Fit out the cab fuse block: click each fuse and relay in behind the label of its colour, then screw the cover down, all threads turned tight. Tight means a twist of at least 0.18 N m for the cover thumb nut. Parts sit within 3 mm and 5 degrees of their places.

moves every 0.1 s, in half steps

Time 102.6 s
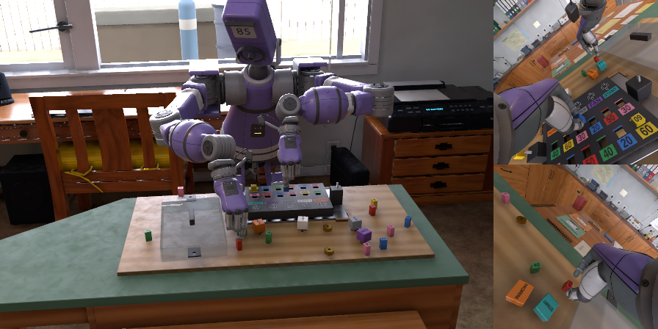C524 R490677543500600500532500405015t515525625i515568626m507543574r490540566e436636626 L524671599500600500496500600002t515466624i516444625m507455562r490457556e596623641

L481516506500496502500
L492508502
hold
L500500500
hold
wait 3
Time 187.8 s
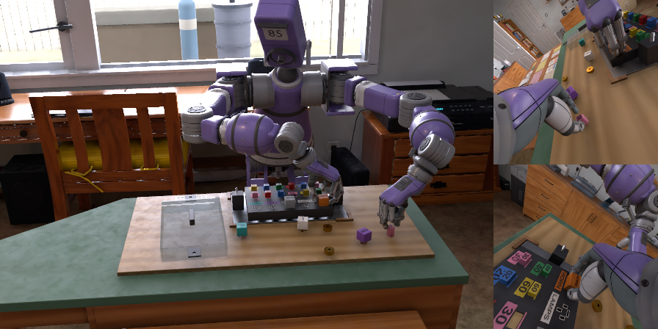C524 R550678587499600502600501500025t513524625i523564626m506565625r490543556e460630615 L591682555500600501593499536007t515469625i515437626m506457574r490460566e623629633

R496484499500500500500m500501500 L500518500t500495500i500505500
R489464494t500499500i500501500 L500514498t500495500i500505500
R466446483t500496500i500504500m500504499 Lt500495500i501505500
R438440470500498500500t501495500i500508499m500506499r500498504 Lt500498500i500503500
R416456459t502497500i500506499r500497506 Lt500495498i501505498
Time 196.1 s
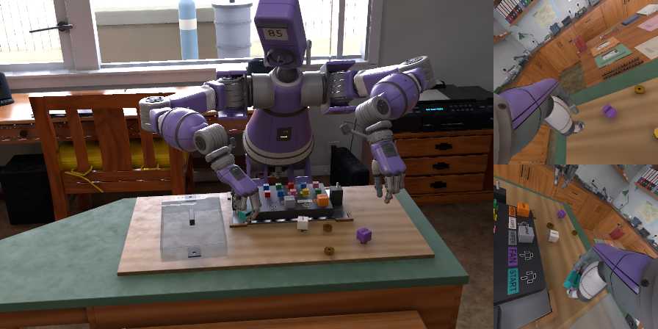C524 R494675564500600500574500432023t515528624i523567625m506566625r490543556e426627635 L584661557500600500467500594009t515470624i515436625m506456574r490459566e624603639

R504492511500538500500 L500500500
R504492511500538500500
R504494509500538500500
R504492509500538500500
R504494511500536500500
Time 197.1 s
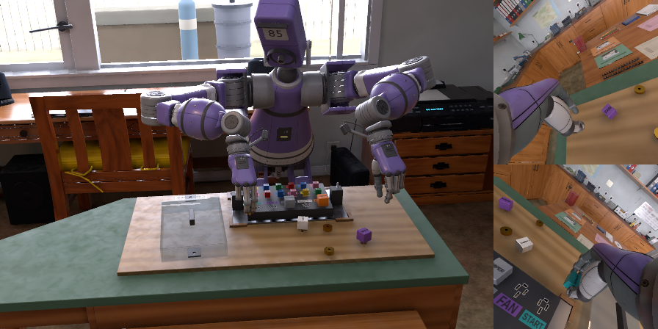C524 R496672570500600500514500401023t515528624i523567625m506566625r490543556e428623633 L584661557500600500467500594009t515470624i515436625m506456574r490459566e624603639

R504496511500536500500
R504496511500538500500
R504496509500536500500
R504496509500536500500
R504496511500536500500e530486479
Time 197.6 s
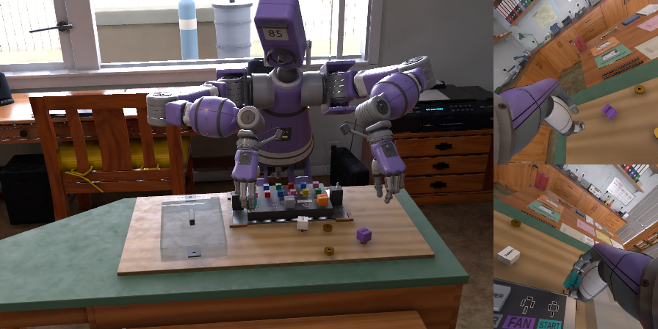C524 R498671573500600500476500403023t515528624i523567625m506566625r490543556e434622628 L584661557500600500467500594009t515470624i515436625m506456574r490459566e624603639

R504496511502536502500
R504496511502538502500
R504498511500538500500
R504498509500536500500
R504498509500536500500
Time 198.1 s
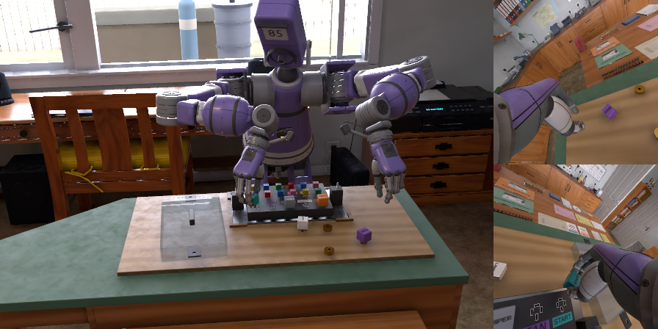C524 R499670576500600500444500417023t515528624i523567625m506566625r490543556e442620623 L584661557500600500467500594009t515470624i515436625m506456574r490459566e624603639

R504498511500536502500e531480483
R506500511500536502500e536460488 Le500500500
R506498509500536500500e537456490
R504500511500538500500e533460493
R504498511500538500500e538458494
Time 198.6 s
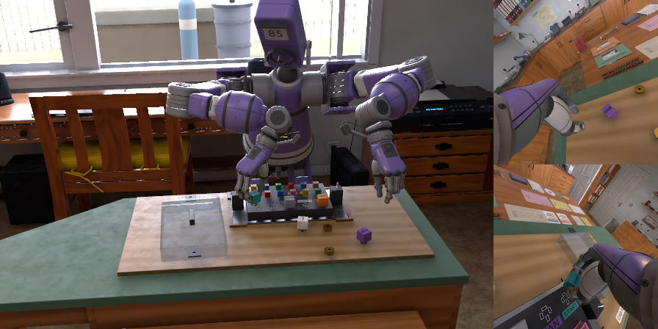C524 R500670579500600500419500441023t515528624i523567625m506566625r490543556e451612620 L584661557500600500467500594009t515470624i515436625m506456574r490459566e624603639

R504500511500538500500e538460496
R504502509500536500500e538460498
R504502509500536500500e538466498
R504504509500536500500e536472498
R504508509500534500500e532482497
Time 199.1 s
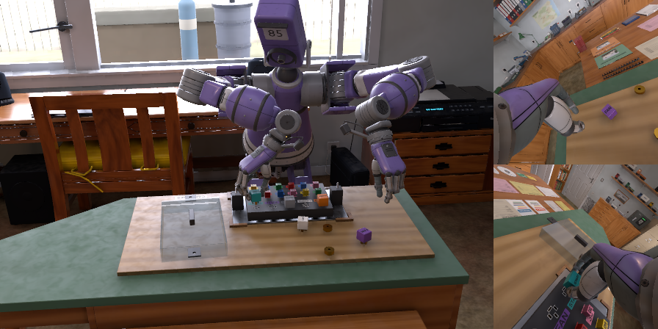C524 R501671582500600500404500473023t515528624i523567625m506566625r490543556e461602619 L584661557500600500467500594009t515470624i515436625m506456574r490459566e624603639

R504508507500530500500e525496495
R502510508500524500500e515504495
R501512506502514502500
R500512502502508500500
R500508500500504500500
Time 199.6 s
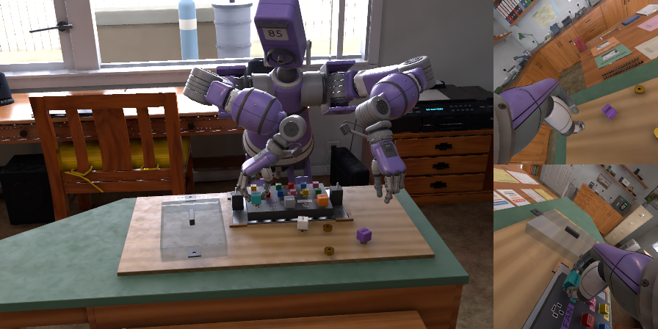C524 R502673583500600501400500492023t515528624i523567625m506566625r490543556e465603618 L584661557500600500467500594009t515470624i515436625m506456574r490459566e624603639

R500504500
R500502502500500500500
hold
R500500500
Rt500515496
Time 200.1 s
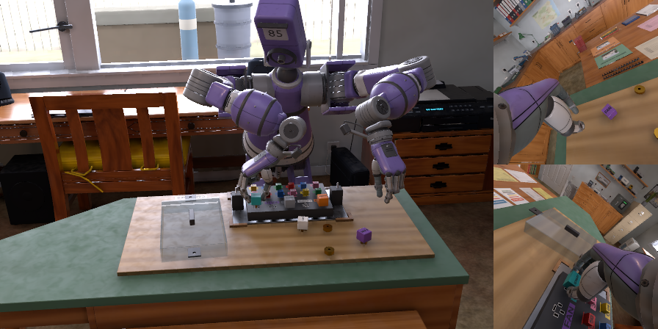C524 R502674583500600500400500493023t515528624i523567625m506566625r490543556e465603618 L584661557500600500467500594009t515470624i515436625m506456574r490459566e624603639

hold
hold
R500500502500492500500
R501502504500486502500
R500506502500490502500
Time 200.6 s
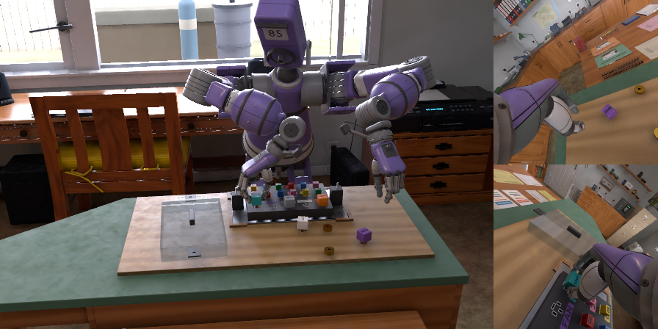C524 R502674584499600501401499488023t515528624i523567625m506566625r490543556e465603618 L584661557500600500467500594009t515470624i515436625m506456574r490459566e624603639

R500510500
R500510500
R500510500
hold
hold
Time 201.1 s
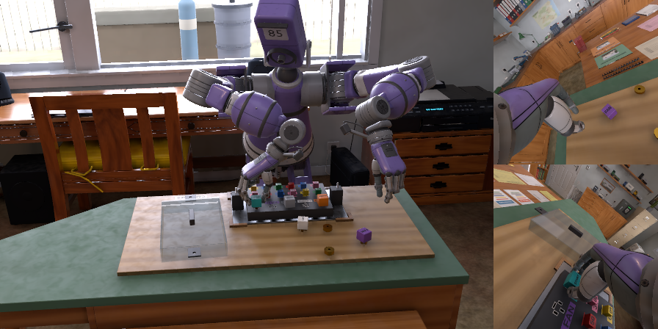C524 R502676584499600500401499486023t514528624i523567625m506566625r490543556e465604617 L584661557500600500467500594009t515470624i515436625m506456574r490459566e624603639

hold
R500512500t502525491i499488496m500487495r500500501
R500518500t504534485i498483494m500482492
R500524500t504535485i498483494
R500528500t505535485i498483494m499481492r500500499
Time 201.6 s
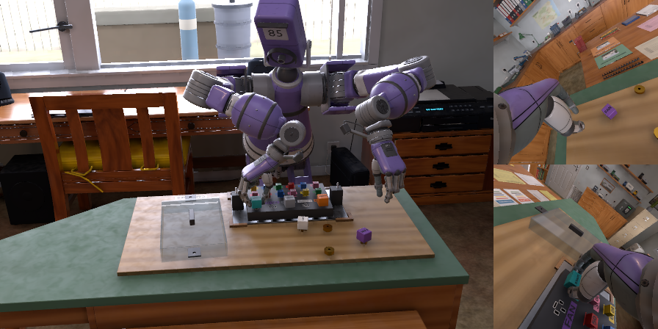C524 R502678584499600500401499486022t514529624i523566624m507566625r490543557e465605617 L584661557500600500467500594009t515470624i515436625m506456574r490459566e624603639

R500532500i498483495
R500534500m498482493
hold
hold
R500514500
R500502500
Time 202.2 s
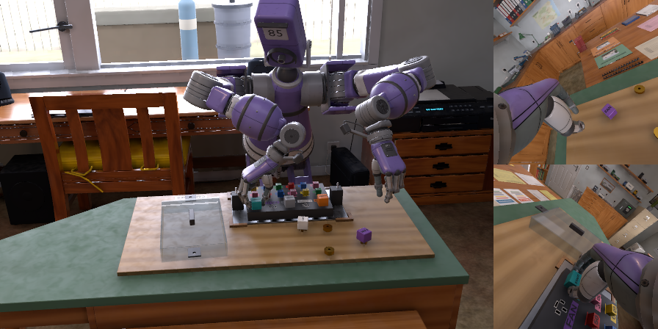C524 R502679584499600500401499486022t514529624i524566625m507566625r490543555e465605617 L584661557500600500467500594009t515470624i515436625m506456574r490459566e624603639

R500502500
R500502500
hold
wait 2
Lt500505501i500494501m500500504
Lt499517502i501481502m499498520
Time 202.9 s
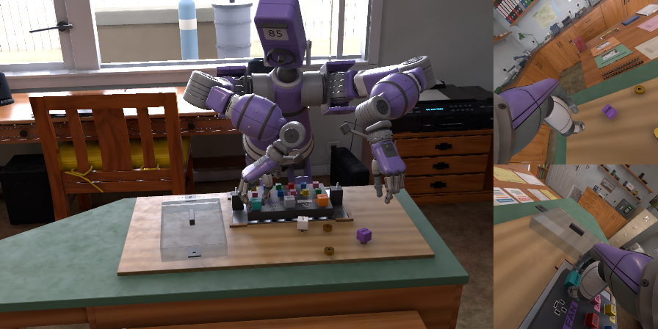C524 R502678584499600500401499486022t514529624i524566625m507566625r490543555e465605617 L584661557500600500467500594013t515473625i515433626m506457577r490459566e624603639

Lt499531501i503469501m499478542
Lt500535498i506467498m499445544
Lt501526496i505477496m501446528
Li506489497m501460508
Lm501483500
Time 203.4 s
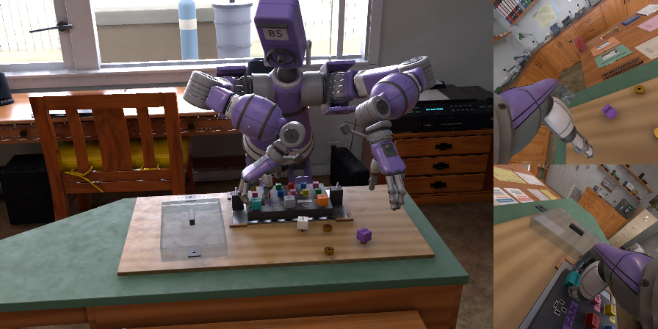C524 R502678584499600500401499486022t514529624i524566625m507566625r490543555e465605617 L584661557500600500467500594096t515511623i523395624m506398626r490459566e624603639

hold
Li500499500
hold
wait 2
Rt504531487i498485495m499484493 L500496498t500494501i500505501m500502500
R500500500t502513496i499494498m499493497 L497492497500498500500t500487501i500511501m500507500
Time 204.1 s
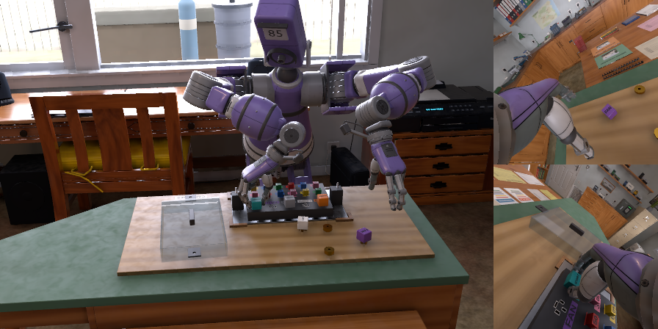C524 R502678584499600500401499486022t514529624i524566625m507566625r490543555e465605617 L584661557500600500467500594096t515511623i523395624m506394625r490459566e624603639

Rt500499500i500501500m500500501 L488494492500494500500t500483501i500515501m500512500
R500498500t500499500i500501500m500501500 L481502488500490500500t499485501i500513500m500512500
R498482498t500499500i500502500m500502500 L478512484500488500500t500486500i500512500m501512500
R491464498t500499500i500502500m500502499e490472512 L480518484500488500500t500487500i500512500m501512500
R469440496t500496500i500504500m500504500r500500501e472460522 L481522486500490500500t500489500i500512500m500512500
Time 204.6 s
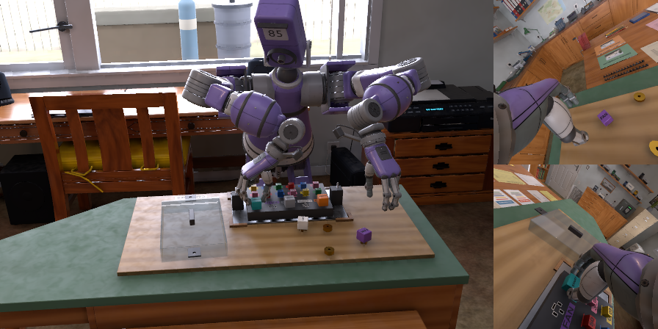C524 R501674583499600500401499486029t514525624i524569625m507568625r490543555e464603618 L580662553500600500459499591058t515487624i523417625m507413625r490459566e618604634

R446428495t501496500r500498505 L481524488500490498500t500497500i500505500m500512500
R423436492r500499505 L481526488500490498500t500498500i500505500m500505500
R408452489t501499500r500499505 L481528488500490500500t500498500m500505500
R397464489500500498500r500499506 L483528487498490500500t500498500i500502500m500501500
R394476490e424498545 L485528489498492500500t500492499i500504499m500504499r500500498
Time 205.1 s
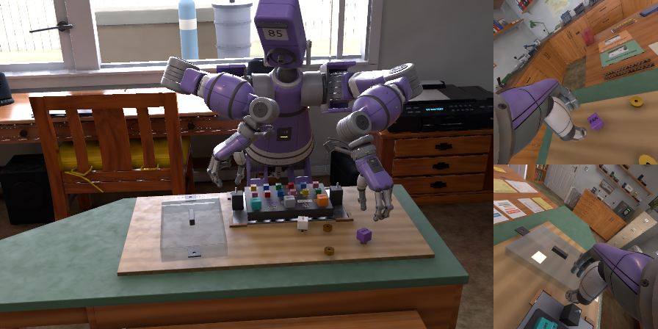C524 R480659581500600500401500486035t515522624i524572625m507572626r490541562e446597628 L575669550500600500450500587042t515481624i523425625m506424625r490459566e611607629

R391486488e432502545 L486526491500492500500t500499500i500501500m500501500r500501500
R393494488 L488526492500492500500t500494499i500504500m500504499r500500499
R393502488r500500501 L491526494t500503500i500498500m500500501r500500501
R401506488e444536534 L493518495500498500500i500498500r500500501e486504493
R416510489 L498512498500498500500
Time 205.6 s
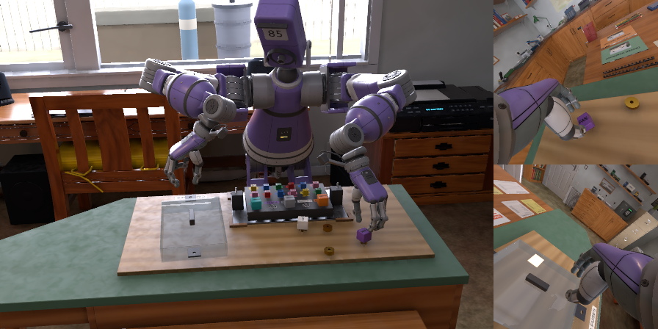C524 R451658578500600500401500486035t515522624i524572625m507572626r490540566e429601639 L572676548500600500446500584038t515479624i523426625m506426625r490460565e606610626

R429516493 L500506498
R456514495
R477514499 L500504500
R492508500
hold
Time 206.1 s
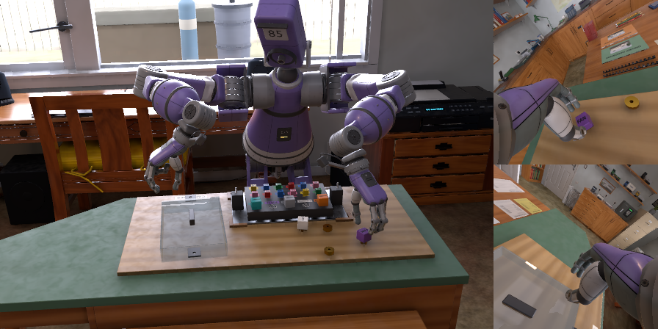C524 R440661577500600500401500486035t515522624i524572625m507572626r490540566e423606643 L572677548500600500445500584040t515480624i523426625m506426626r490460566e605611626

hold
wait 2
L498508500500498500500
L496518501t500498500i500502500m500504499
L498524500t500496500i500504500m500506499
L500524500i500504500
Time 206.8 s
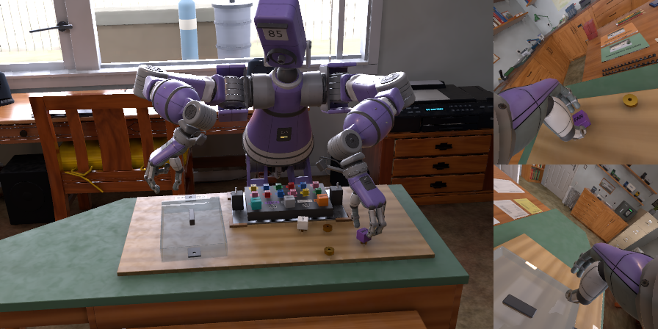C524 R440661577500600500401500486035t515522624i524572625m507572626r490540566e423606643 L571680548500600500445500583036t515479624i523427625m506429625r490460566e605612625

L500520500t500497500i500504500m500504500
L500514500t500497500i500504500m500504500
Li500504500m500504500
Lt500497500i500504500m500504500
Lt500501500i500504500m500502500
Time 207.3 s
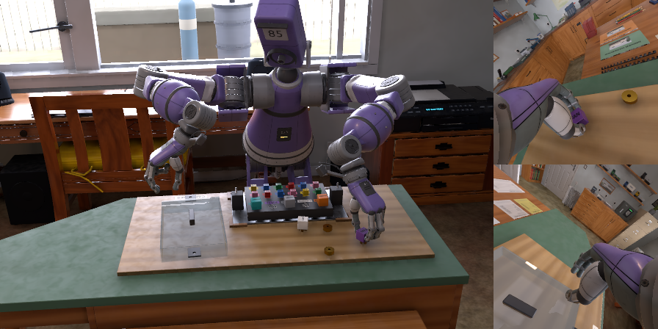C524 R440661577500600500401500486035t515522624i524572625m507572626r490540566e423606643 L571683548500600500445500583026t515475624i523433625m506435625r490460566e605614624

Li500504500m500499500
Lt500496499i500501499m500501499
L500498500t501488498i500502499m500505499r500500498
L495486503t502482496i499505498m499508497r500500497
L486470509500504500500i499507498
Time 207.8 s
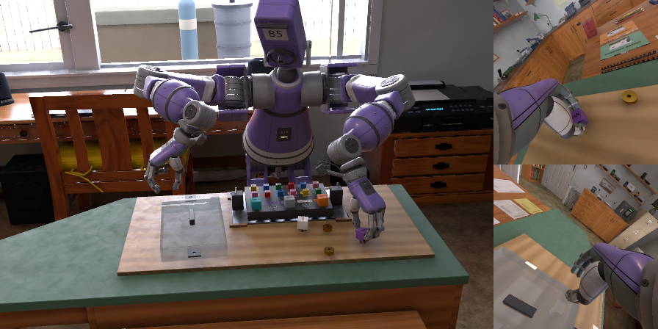C524 R440661577500600500401500486035t515522624i524572625m507572626r490540566e423606643 L571682548500600500445500583024t515473624i524434625m506435625r490460564e605614625

L466454522500510500500t501484496i499509498m499509497r500500497e497466507
L444444534500514500500r500500497
L428446546500518500500i499508498
L422454549500520500500m500508497r500500497
L419460552502522500500e480468504
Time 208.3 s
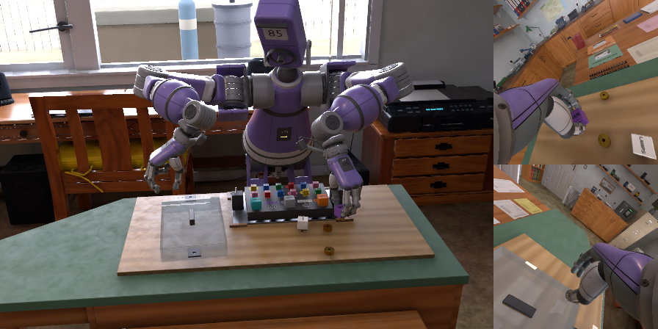C524 R440661577500600500401500486035t515522624i524572625m507572626r490540566e423606643 L556669558500600499457501590023t515474624i524435625m506436625r490460560e603604627

L415468553502522500500r500499497e474472501
L415474553500522500500e467476499
L413480553500522502500e467480499
L413488553502522502500r500499499e460484496
L414496555502522500500
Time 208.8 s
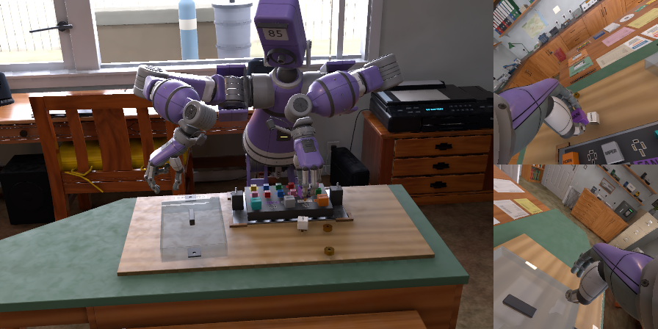C524 R440661577500600500401500486035t515522624i524572625m507572626r490540566e423606643 L532662572500600500477500597023t515474624i523435625m506436625r490459557e594598626

L417510552500522500500
L422526547500520502500r500499499
L444540534500514502500
L466546522500510500500e476516491
L484538510e482512494
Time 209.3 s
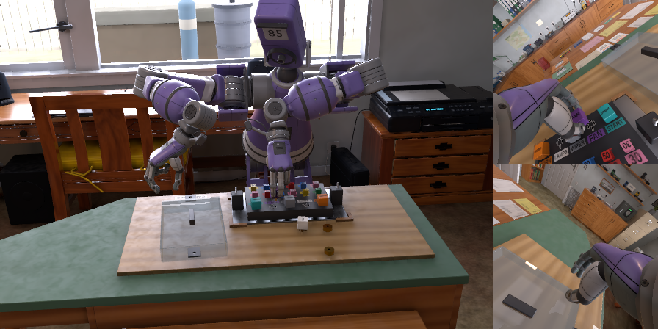C524 R440661577500600500401500486035t515522624i524572625m507572626r490540566e423606643 L514670583500600500492500600023t515474624i523435625m506436625r490457556e584600624

R500500500 L495524503
L498514502
hold
L500502500
hold
hold
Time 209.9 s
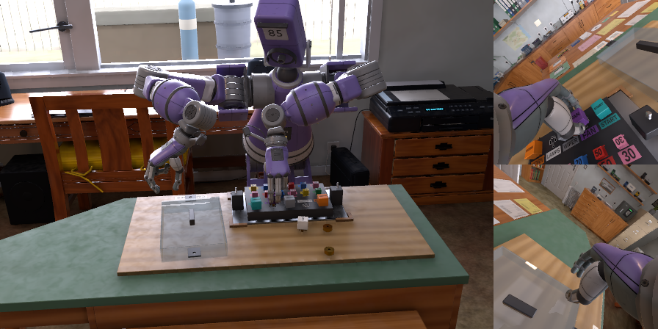C524 R440661577500600500401500486035t515522624i524572625m507572626r490540566e423606643 L514674584500600500493500600023t515474624i523435625m506436625r490457556e583602623

hold
hold
L498500498499508496500
L498502498496514493500
L498506498497510495500
L498508500
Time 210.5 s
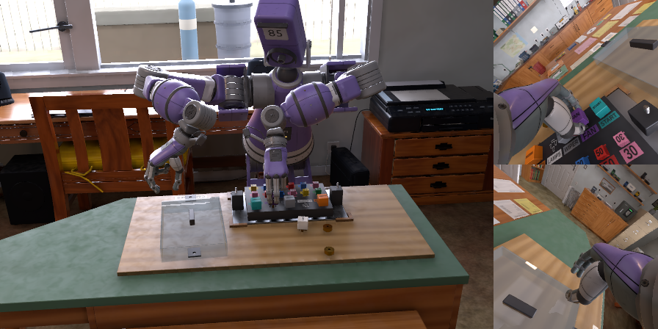C524 R440661577500600500401500486035t515522624i524572625m507572626r490540566e423606643 L513675584504600498499502600023t515474624i523435625m506436625r490457556e582602623

L500510500
L500510500
hold
hold
L500512500t501480494i499509497m500510496
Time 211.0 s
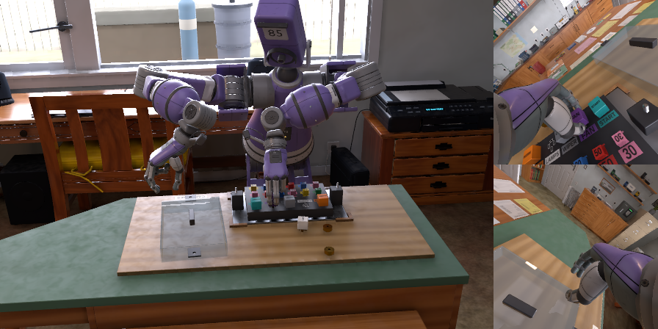C524 R440661577500600500401500486035t515522624i524572625m507572626r490540566e423606643 L513676584503600498499502600023t515474624i523435625m506436625r490457556e582603623

L500520500t502469488i498515495m499515493r500500501
L502526500t503464485i498517494m499517492
L502530500
L502532500502500500500t505465485r500500499
L502534500
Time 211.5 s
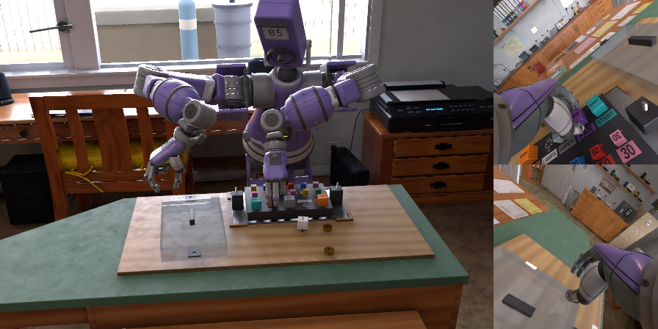C524 R440661577500600500401500486035t515522624i524572625m507572626r490540566e423606643 L513678584503600498500502600022t515473624i524436625m506437624r490457556e582605622

L504534499
L502524500
L502514500e496498501
L502502500
L502500500
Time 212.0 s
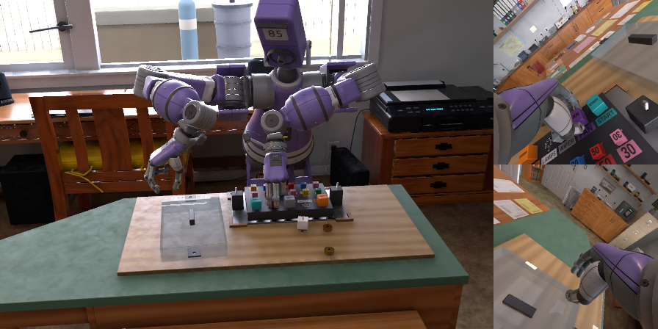C524 R440661577500600500401500486035t515522624i524572625m507572626r490540566e423606643 L513678584503600498500502600022t515473623i524436625m506437624r490457556e582604622

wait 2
Lt502481495i499509498m500509497
L500500500t500501500i500501500m500501500
Li500499500m500499500
L500498500t500499500i500500499m500501500
L502482500500502500500t500499500m500500499
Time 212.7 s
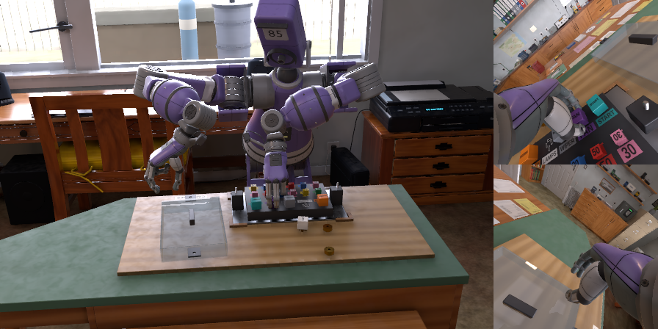C524 R440661577500600500401500486035t515522624i524572625m507572626r490540566e423606643 L513677584503600499500501600026t515476624i524435625m506435625r490457556e582604622

L503462497500508500500t500500499i500499500m500499500
L507450492500520500500t500506499i500492500m500492499r500501502
L512448487500530500500t500507500i499490501m500490500r500501505
L516464486500536502500t500505501i499493501r500502508e550488512
L517476486500538502500t500501501m500497501r500502506e547496510
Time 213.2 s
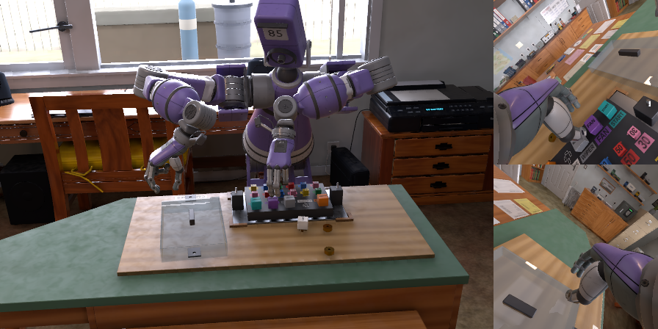C524 R440661577500600500401500486035t515522624i524572625m507572626r490540566e423606643 L516666581502600498524502597042t515482624i523425626m506426625r490459562e591600625

L516486486502538500500r500501505e544508507
L515492485502540500500t500499500e542514505
L515496485500538502500r500500502e538512506
L515498485500538502500e536518505
L517502486500538500500e531524502
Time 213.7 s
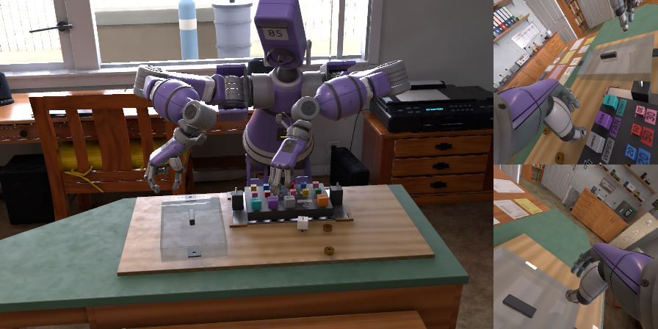C524 R440661577500600500401500486035t515522624i524572625m507572626r490540566e423606643 L520664577501600498557501582041t515481624i523426626m506426625r490460566e602603627

L516504486500538500500e529526502
L515506485500538500500e525528501
L515508485502538500500e518532498
L517510484502538500500e513536495
L515510485500538500500e509538494
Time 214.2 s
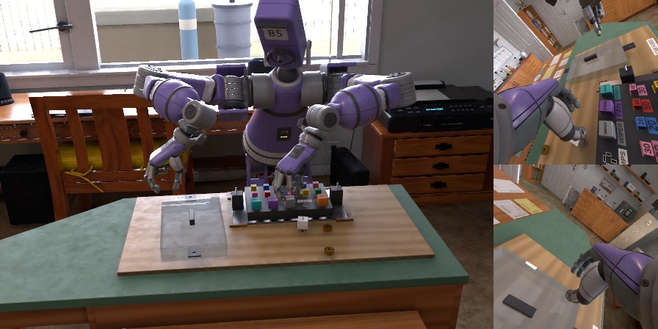C524 R440661577500600500401500486035t515522624i524572625m507572626r490540566e423606643 L524666573501600499580500560041t515481624i523426626m506426625r490460566e607611626

L516510486500538500500e505540493
L516514486502538500500e498540492
L517514484500540500500e492540490
L515516485500540500500e485536489
L516516486500538500500e481530490
